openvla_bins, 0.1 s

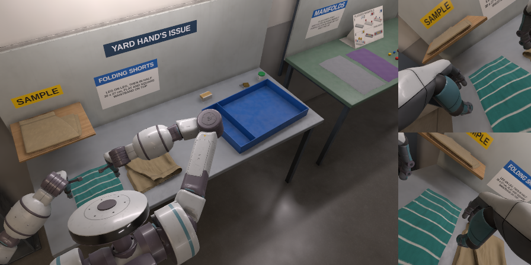R -451 199 1610, -2 68 73, -54 -63 56, 51, tips 22 22 153, 30 94 155, 6 94 154. L -659 289 1519, -1 68 74, 53 63 -57, 52, tips 21 -22 154, 30 -94 155, 6 -94 154. Base. Camera 2328, 2 -68 -73

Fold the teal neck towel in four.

127 129 130 128 128 128 110 128 128 128 128 128 128 128 128 128 128 129 130 128 128 128 113 128 128 128 128 128 128 128 128 128 128 128 128
